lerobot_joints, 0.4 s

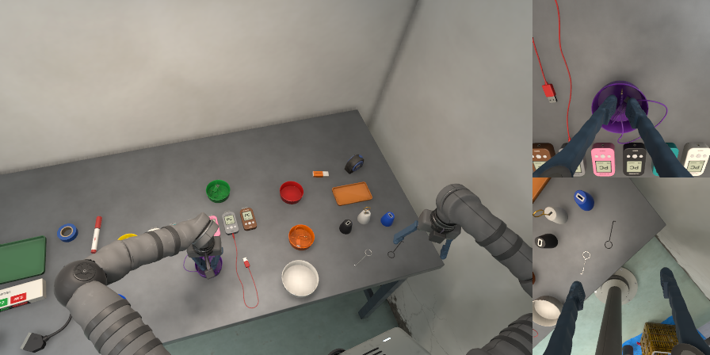R joints 68 71 -56 116 138 -132 -64, 435 -385 193, 0 0 -100, -42 -91 0, 124. L joints 103 45 -127 106 -109 73 -142, 495 255 32, 0 0 -100, 0 100 0, 16. Camera 19 162 1227, 56 -9 -83, -10 -99 4
{"right_j1.pos": 67.8, "right_j2.pos": 71.5, "right_j3.pos": -56.0, "right_j4.pos": 116.3, "right_j5.pos": 137.8, "right_j6.pos": -132.1, "right_j7.pos": -63.8, "right_grip.pos": 100, "left_j1.pos": 103.1, "left_j2.pos": 45.5, "left_j3.pos": -126.6, "left_j4.pos": 106.4, "left_j5.pos": -108.5, "left_j6.pos": 72.5, "left_j7.pos": -142.4, "left_grip.pos": 13}

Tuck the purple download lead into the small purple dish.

{"right_j1.pos": 67.8, "right_j2.pos": 71.5, "right_j3.pos": -56.0, "right_j4.pos": 116.3, "right_j5.pos": 137.8, "right_j6.pos": -132.1, "right_j7.pos": -63.8, "right_grip.pos": 100, "left_j1.pos": 105.3, "left_j2.pos": 46.0, "left_j3.pos": -126.3, "left_j4.pos": 107.2, "left_j5.pos": -107.5, "left_j6.pos": 74.5, "left_j7.pos": -143.6, "left_grip.pos": 13}
